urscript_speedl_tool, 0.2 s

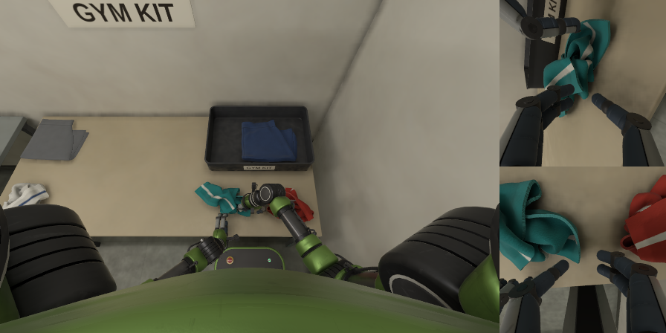R 11 955 248, 0 100 0, 100 0 0, 41, tips 0 -29 146, 12 29 146, -12 28 146. L -113 973 204, 8 56 82, 15 81 -57, 26, tips 0 22 145, 12 -21 146, -12 -21 147. Base. Head 0 64. Camera 1028, 0 90 44, 100 0 0

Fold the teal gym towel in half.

speedl(in_tool([-0.004, -0.023, 0.091, 0.00, 0.00, 0.00]), a=5) # right
rq_move(174) # right
set_thumb([0.000, 0.000, 0.000]) # right
set_index([0.000, 0.000, 0.000]) # right
set_middle([0.000, 0.000, 0.000]) # right
speedl(in_tool([-0.004, -0.006, 0.070, 0.00, 0.00, 0.00]), a=5) # left
rq_move(202) # left
set_thumb([0.000, 0.000, 0.000]) # left
set_index([0.000, 0.000, 0.000]) # left
set_middle([0.000, 0.000, 0.000]) # left
set_base([0.000, 0.000, 0.00])
set_head([0.00, 0.00])
